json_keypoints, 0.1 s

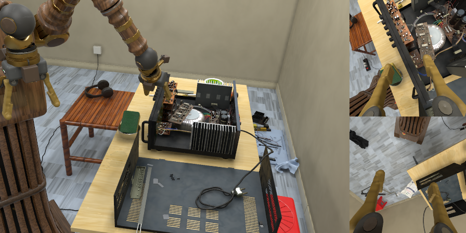R 429 36 339, 0 0 -100, 0 100 0, 100. L 304 513 197, -29 46 -84, 84 54 0, 69. Camera 1181 -154 760, -65 56 -51, 62 78 7
{"right": {"points": [429.1, 36.3, 459.5, 429.1, -23.9, 339.6, 429.0, 96.1, 339.4]}, "left": {"points": [339.1, 457.1, 296.9, 341.4, 536.6, 196.6, 266.2, 488.5, 196.5]}}

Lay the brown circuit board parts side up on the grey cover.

{"right": {"points": [429.0, 36.5, 459.5, 429.1, -23.7, 339.6, 429.0, 96.3, 339.3]}, "left": {"points": [371.9, 502.0, 278.4, 377.5, 579.7, 176.8, 300.7, 534.2, 177.0]}}
